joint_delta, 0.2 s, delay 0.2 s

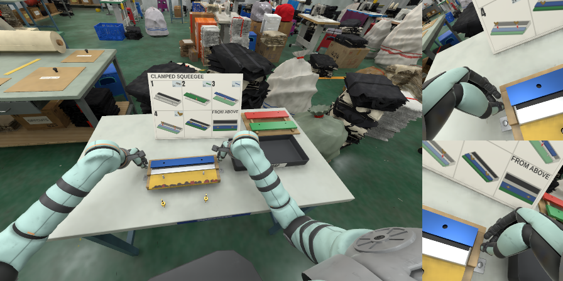R joints 20 18 -7 119 51 -116 92, 479 -203 53, 3 35 -94, 89 -43 -14, 7, tips 13 29 105, 18 49 106, 3 48 105. L joints 45 33 -37 101 61 -92 91, 534 85 53, -11 -32 -94, -99 -7 14, 6, tips 13 -30 104, 18 -49 105, 4 -49 105. Torso joints 240. Base. Camera 140 -28 565, 63 -25 -73, -32 -95 4

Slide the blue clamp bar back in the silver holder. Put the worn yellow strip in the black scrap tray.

R474501490538495500495504t500497500i500504500m500504500 L477514500549495494511501t500500500i501500501m500499500 B500500500
